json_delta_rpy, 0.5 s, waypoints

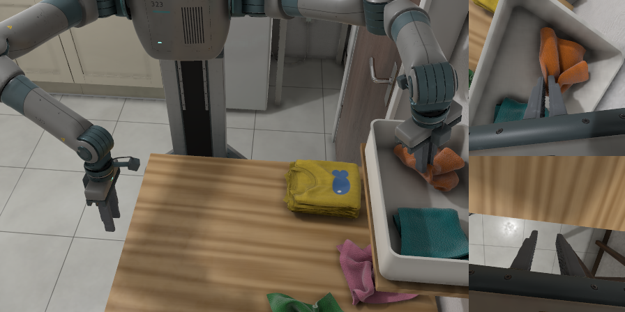R 658 -151 132, 13 -1 -99, 99 -7 13, 37. L 674 598 385, -10 24 -97, -49 83 26, 8. Base. Camera 1388 198 1184, -68 -2 -74, -2 100 -1

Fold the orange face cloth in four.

{"right": {"position": {"x": 0.0, "y": 0.0, "z": -0.3}, "rotation": {"roll": 0.1, "pitch": 0.0, "yaw": 0.0}}, "left": {"position": {"x": 16.0, "y": -27.4, "z": -33.7}, "rotation": {"roll": -4.6, "pitch": -2.7, "yaw": 0.2}, "grip": 0.04}}
